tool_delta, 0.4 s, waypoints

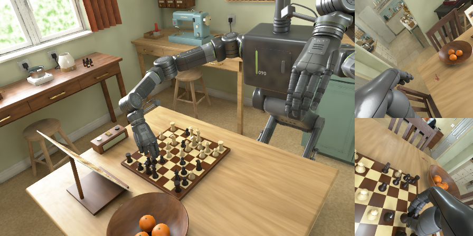R -177 665 811, 0 100 0, 47 0 -88, 9, tips 15 34 124, 24 59 125, 6 58 125, -10 43 56, -22 42 51. L 254 317 541, 0 100 0, 67 0 75, 96, tips 15 12 123, 21 -106 124, 4 -106 125, -13 -107 122, -28 -104 102. Base. Camera 1496, -6 53 85, 99 12 0

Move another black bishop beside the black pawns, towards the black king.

R500501523500500500491t501510497i499494498m500495498r500499500l500500500 L501501499500500500500 B500500500
